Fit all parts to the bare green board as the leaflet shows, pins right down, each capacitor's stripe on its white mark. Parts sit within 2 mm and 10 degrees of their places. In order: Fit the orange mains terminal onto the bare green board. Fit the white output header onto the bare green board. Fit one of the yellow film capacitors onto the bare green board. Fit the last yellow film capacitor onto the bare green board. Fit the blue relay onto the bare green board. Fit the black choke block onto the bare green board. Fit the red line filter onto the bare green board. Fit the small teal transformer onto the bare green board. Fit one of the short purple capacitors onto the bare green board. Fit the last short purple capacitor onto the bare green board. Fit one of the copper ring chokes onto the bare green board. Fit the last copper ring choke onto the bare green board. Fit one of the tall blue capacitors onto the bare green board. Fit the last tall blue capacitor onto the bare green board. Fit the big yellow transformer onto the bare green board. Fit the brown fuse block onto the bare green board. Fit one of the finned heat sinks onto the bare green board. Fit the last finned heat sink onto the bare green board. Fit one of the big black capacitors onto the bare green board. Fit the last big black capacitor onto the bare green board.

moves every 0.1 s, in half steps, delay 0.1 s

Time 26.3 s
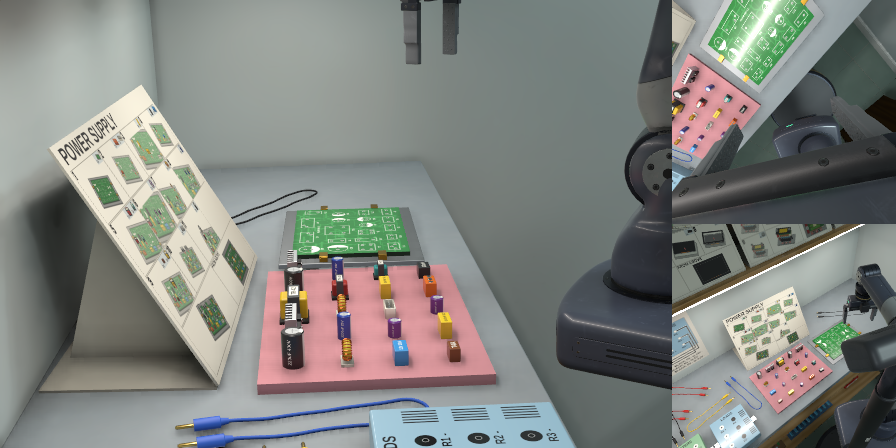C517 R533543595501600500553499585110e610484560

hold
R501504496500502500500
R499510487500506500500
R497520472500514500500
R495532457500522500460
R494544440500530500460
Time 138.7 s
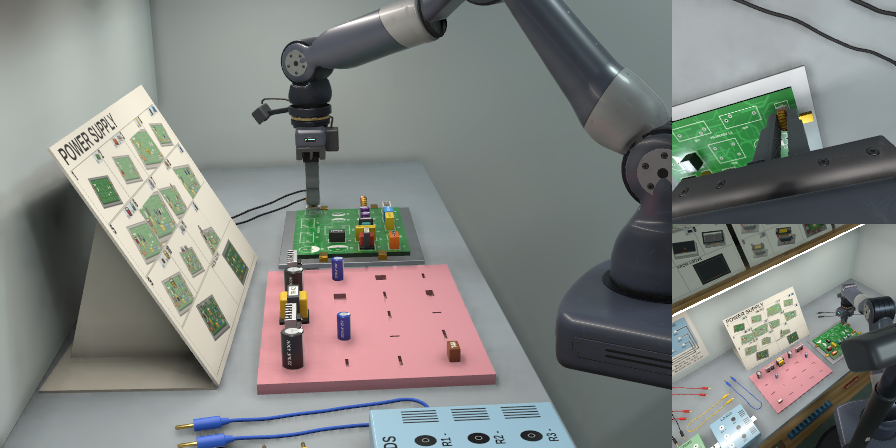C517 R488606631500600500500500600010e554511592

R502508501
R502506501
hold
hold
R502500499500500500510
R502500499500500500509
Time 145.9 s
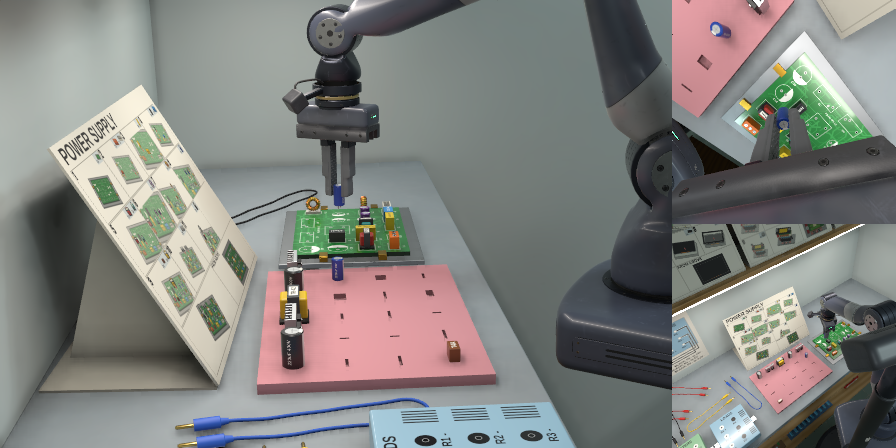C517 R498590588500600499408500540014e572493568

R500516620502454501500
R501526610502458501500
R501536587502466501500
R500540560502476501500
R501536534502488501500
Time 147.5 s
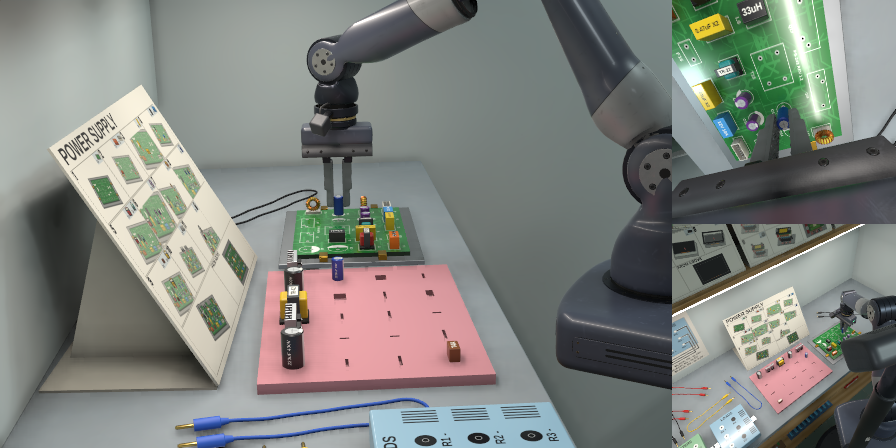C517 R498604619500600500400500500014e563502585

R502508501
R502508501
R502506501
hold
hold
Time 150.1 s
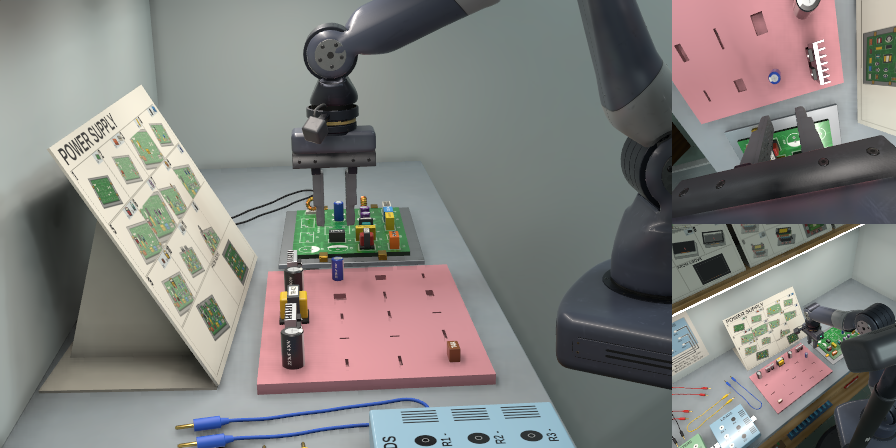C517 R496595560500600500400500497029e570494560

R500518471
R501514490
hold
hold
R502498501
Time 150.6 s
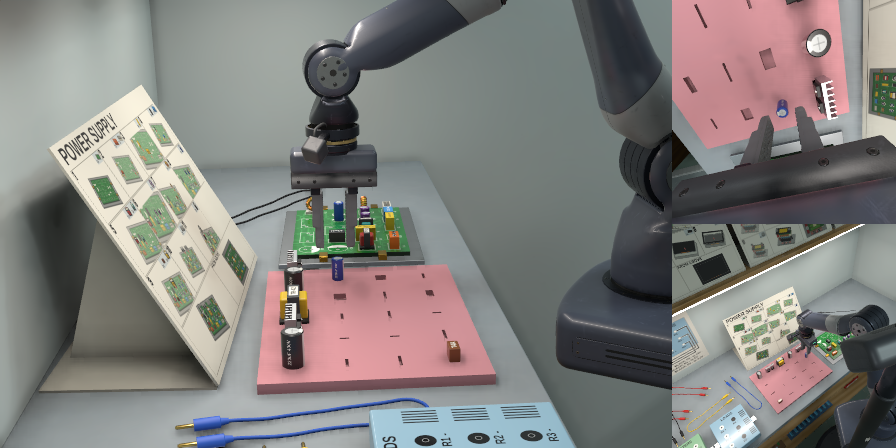C517 R496599552500600500400500497029e568495557

hold
R504504501
R505512504
R505522504502500499500
R503528503
R502528501
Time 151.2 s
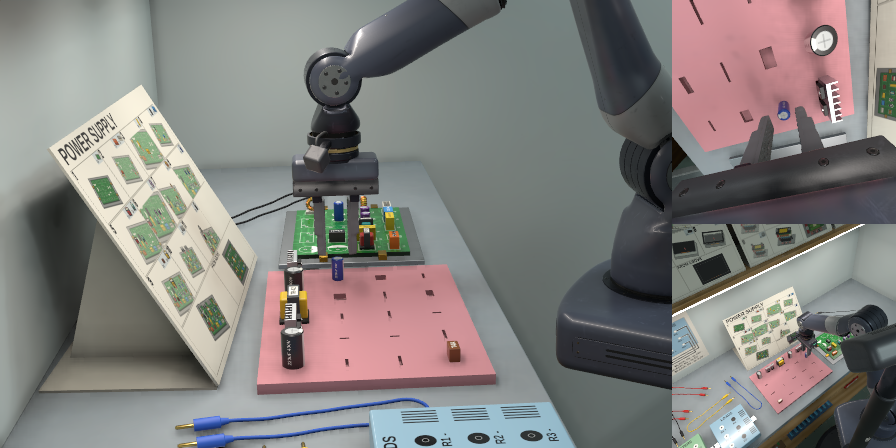C517 R496602552500600501400500497029e567495557

R501520502
R501512502
R502506501
R502502501500500500470
hold
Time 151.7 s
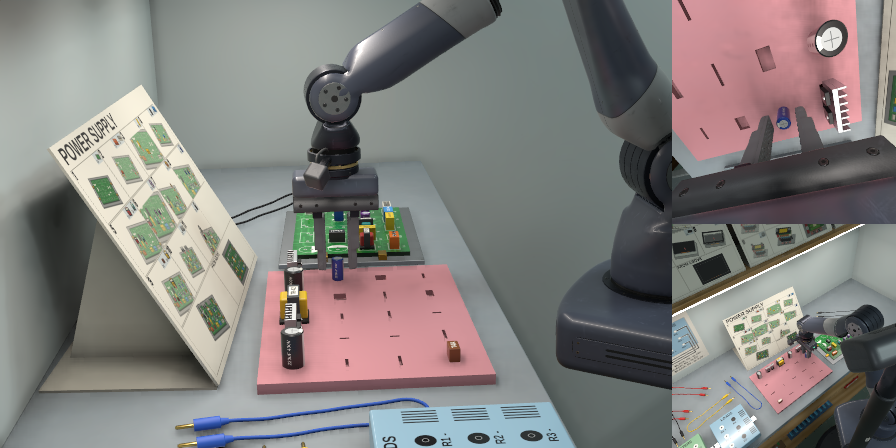C517 R496607552500600501400500497029e564497556

hold
hold
hold
hold
R502494501
R502484501
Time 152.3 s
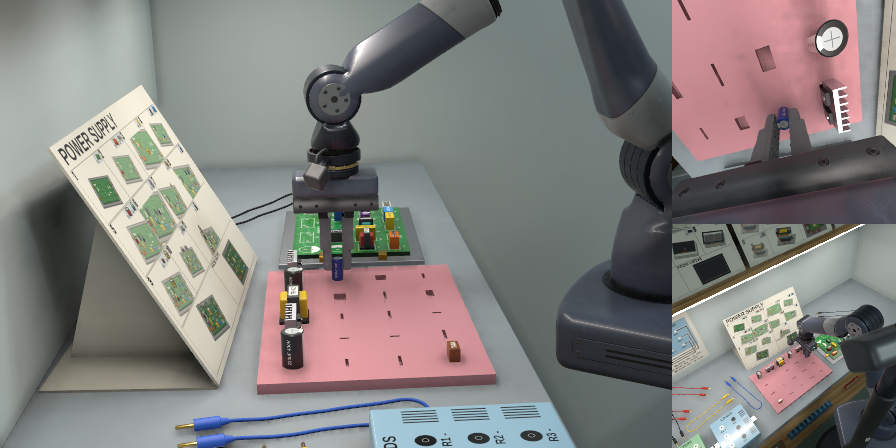C517 R496607552501600501400501497014e564497556

R503466505500502500500
R503448513500506500500
R504442532500518500500
R504448555500532500500
R502458575498544499500
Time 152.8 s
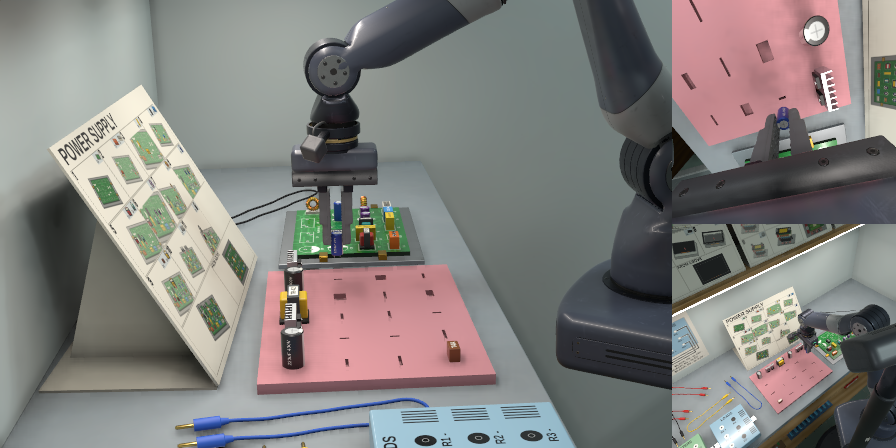C517 R496597555501600501400501503014e569494558

R503470588498552499500
R506482593500556500500
R504488592502556501500
R504492592502556501500
R503496594500556500500
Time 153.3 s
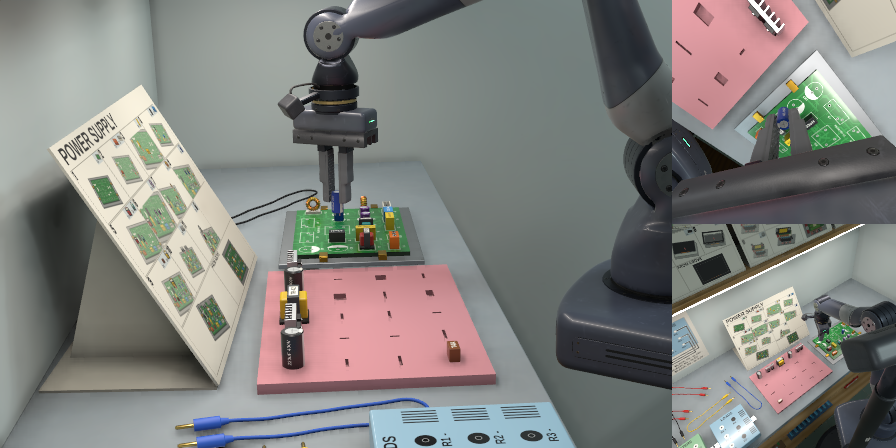C517 R497590578500600500413500550014e572493566

R503498594500556500500
R503500594500556500500
R503502594502556501500
R504506592502556501500
R504510590500556500500
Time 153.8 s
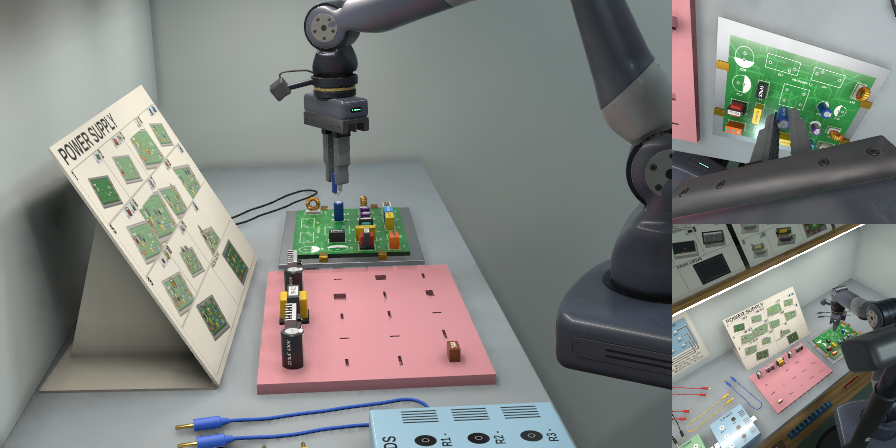C517 R498590604500600500451500587014e569495576

R503516588500552500500
R502526575502544501500
R503538559502536501500
R502542538500524500500
R502538517
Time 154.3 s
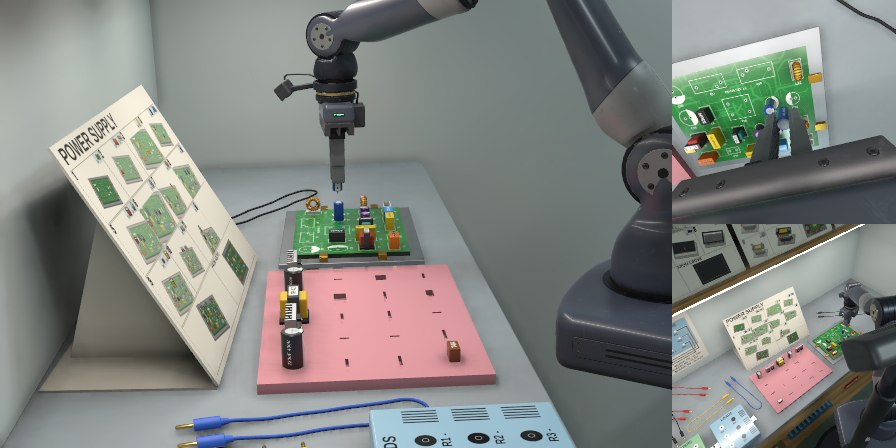C517 R498596626500600500495500600014e564501586

R501526502501502502500
R502514501
R502506501500500500500
hold
hold
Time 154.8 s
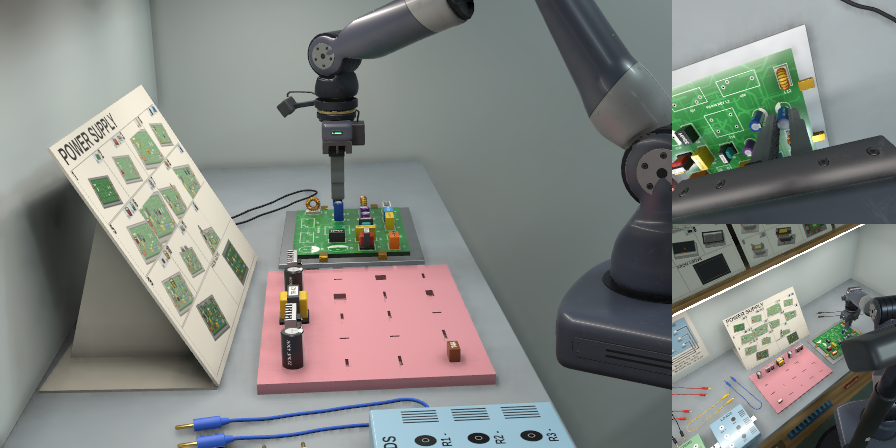C517 R498603628500600500500500600014e562504589

hold
R502498499
R504502499
R504506499
R502506501
R502506501
R502506501
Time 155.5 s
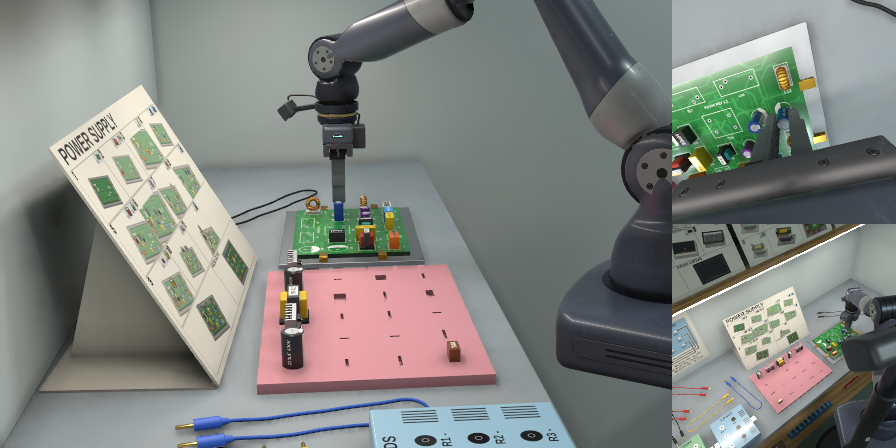C517 R498604628500600500500500600014e562504589

R502506499
R502506501
R502506501
hold
hold
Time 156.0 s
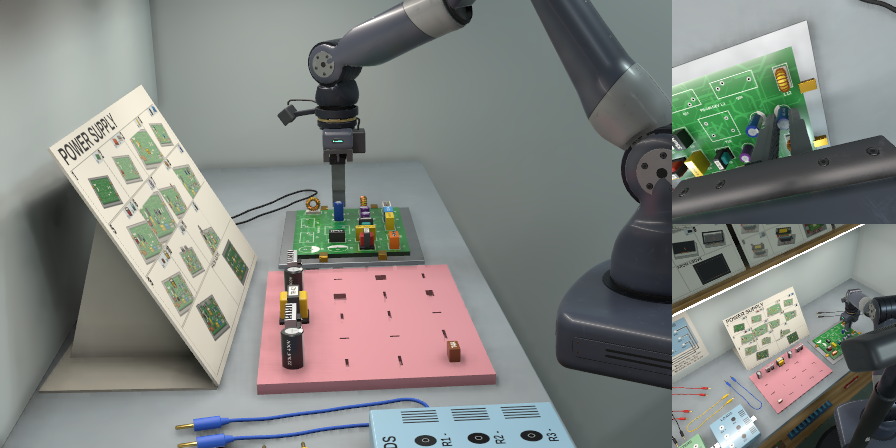C517 R498606628500600500500500600014e561505589

R502498501
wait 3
R502498501500500500510
R502498501500500500509
hold
hold
R502496499
R502488499
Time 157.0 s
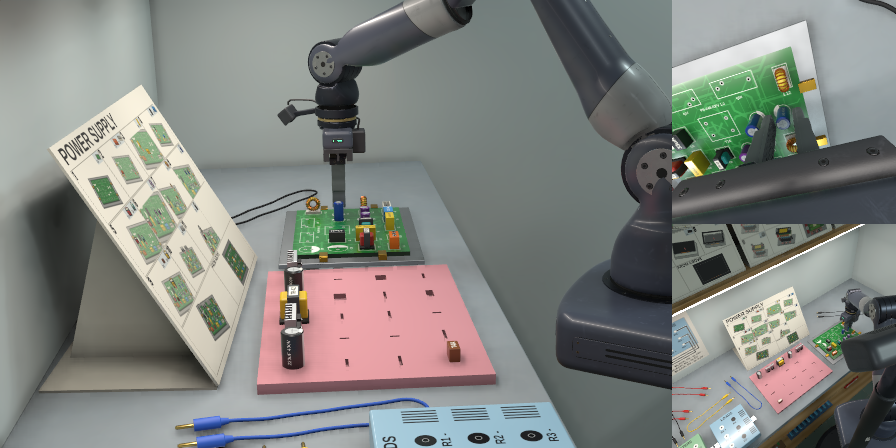C517 R498606628500600500500500600023e561505590

R501472496
R500450494500498500500
R500436479500492500500
R496438453500480500500
R492448425500468500523
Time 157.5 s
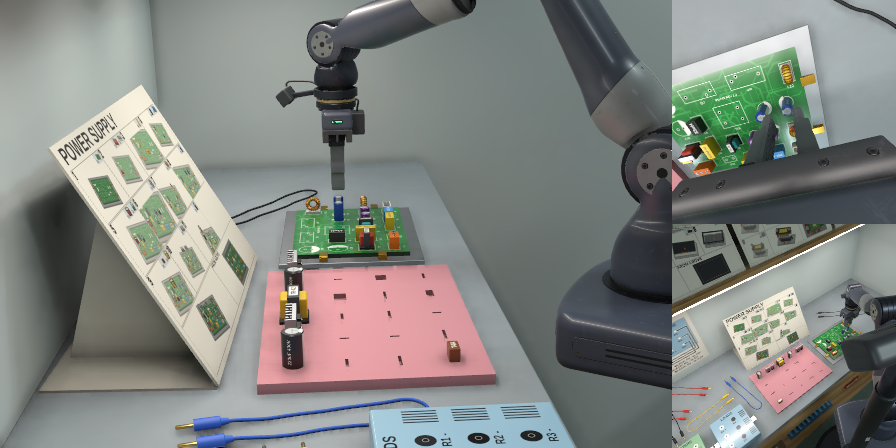C517 R498596626500600500497500600023e564501587

R488460399500458500500
R487470382500452500500
R484482375500448500500
R484488375500448500500
R484492375500448500500
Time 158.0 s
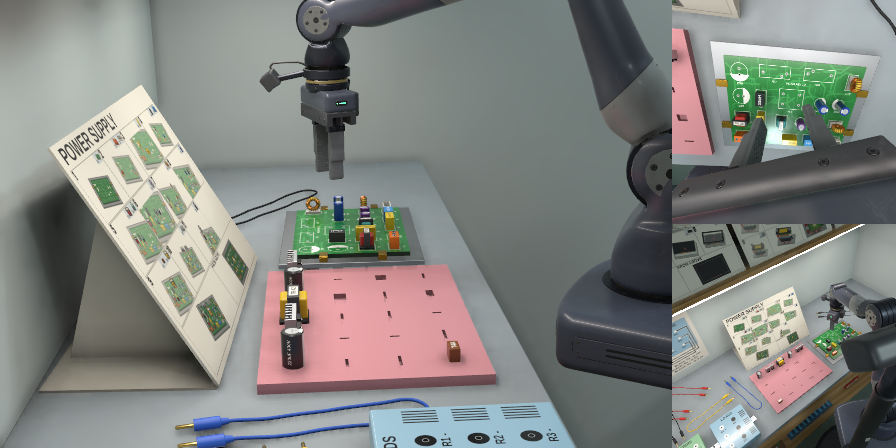C517 R494587599500600500458500591046e569495573

R486494376498448499500
R484496375498448501500
R484500375498448501500
R484502375500448500500
R484504377500448500500
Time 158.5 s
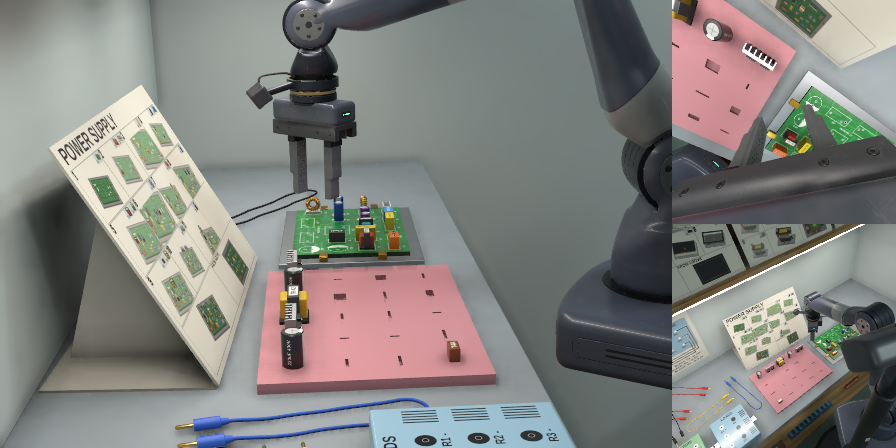C517 R489585564500600500420500560046e568495561

R484508377498448501500
R485514380498448501500
R486520384498450499500
R488528399500458500500
R492540425499468502500
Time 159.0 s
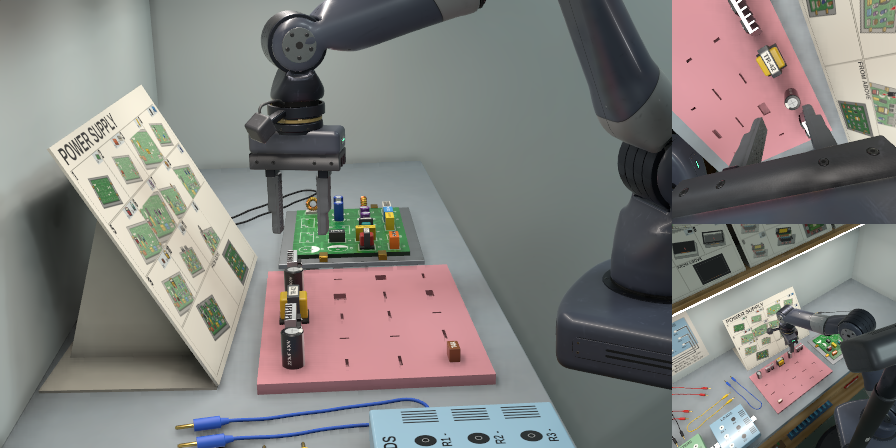C517 R484589530500600500401500514046e562499548

R494542453498480501500
R498534479498490499500
R500522494
hold
hold
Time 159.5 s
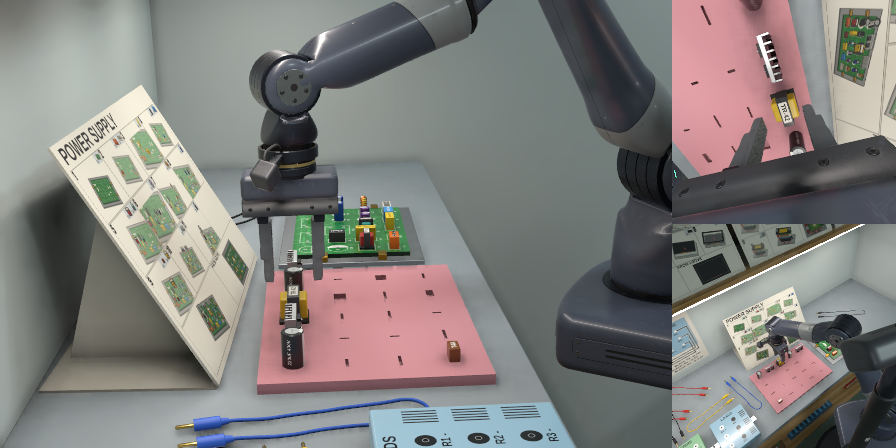C517 R483598518500600500400500497046e556504542

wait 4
R501498502
hold
R501500502
hold
hold
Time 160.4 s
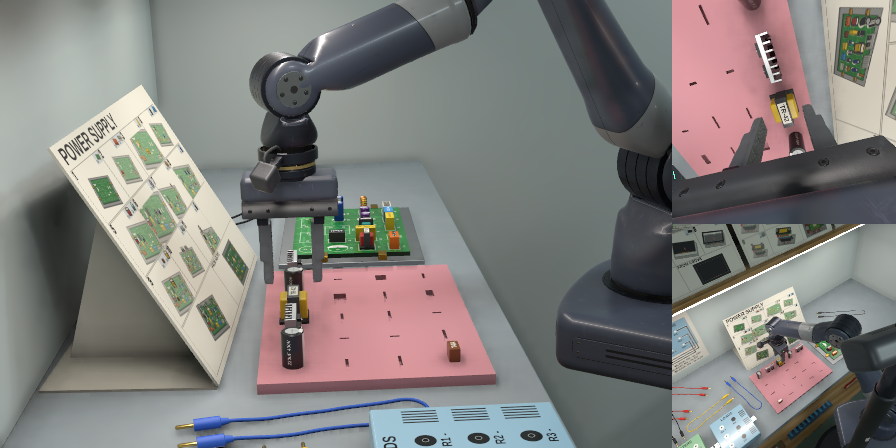C517 R483599519500600500400500497046e556504542

R501508502
R501518502
R501524502502500501500
R501526502
R501524502
